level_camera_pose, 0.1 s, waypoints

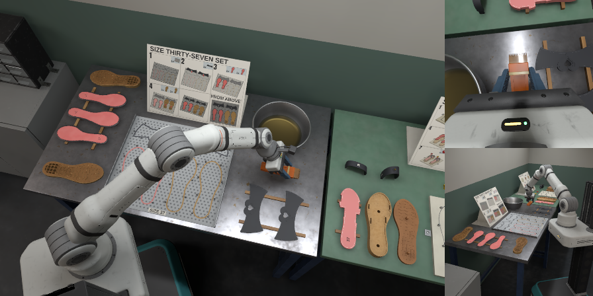R 245 1168 545, 55 82 -14, -24 -1 -97, 43. Base. Camera 2105, 0 88 48, 100 0 0
R561792386555582486476499403043 B500500500

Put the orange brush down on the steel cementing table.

R561809386555582486477499403030
